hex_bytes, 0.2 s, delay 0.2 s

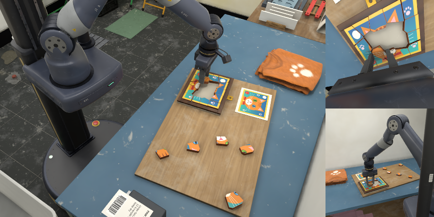R 166 740 820, 0 100 0, -49 0 -87, 37. Base. Camera 798, 0 75 66, 100 0 0

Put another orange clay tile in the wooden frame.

800800800800800800B33800800800
